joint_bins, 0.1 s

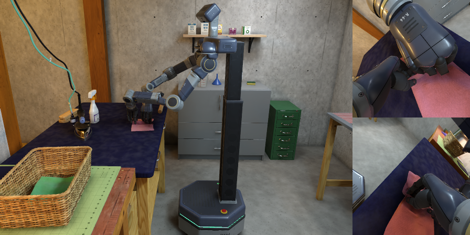R joints 17 61 -95 69 92 -49 -50, 451 63 883, 0 -1 -100, -6 100 -1, 1, tips 14 36 125, 21 53 126, 4 51 126, -13 48 122, -28 49 109. L joints 14 44 -38 53 60 -79 -74, 549 68 883, -1 1 -100, -6 100 1, 0, tips 15 -38 125, 21 -53 126, 3 -52 126, -13 -47 121, -28 -49 109. Torso joints 681. Base. Camera 210 1842 1511, 3 -95 -32, -100 -3 0

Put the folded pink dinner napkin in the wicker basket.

129 130 129 130 128 126 130 0 128 128 128 128 128 128 128 128 128 128 128 128 128 128 128 128 129 128 131 128 126 130 0 128 128 128 128 128 128 128 128 128 128 128 128 128 128 128 128 128 128 128
